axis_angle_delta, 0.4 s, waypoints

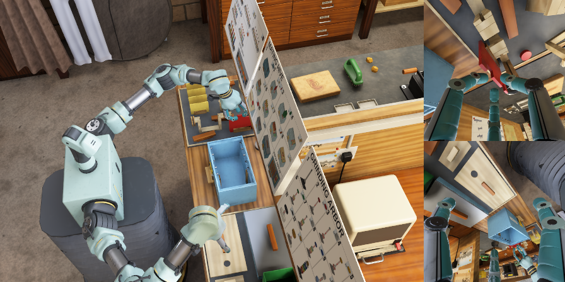R 440 -322 229, 14 34 -93, -34 90 28, 142, tips 0 -82 147, 71 41 147, -71 41 147. L 634 232 127, 34 0 -94, 0 100 0, 26, tips 0 21 146, 18 -11 147, -18 -11 147. Base. Camera 414 -936 1527, 5 60 -80, 98 -16 -7

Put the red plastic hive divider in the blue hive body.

right position: 0.0 0.0 0.0
left position: 0.9 0.0 -1.7; rotation: 0.92 -0.08 0.39 0.7; gripper: 2.6; thumb: 0.0 0.0 0.0; index: 0.0 0.0 0.0; middle: 0.0 0.0 0.0
base: 0.0 0.0 0.0
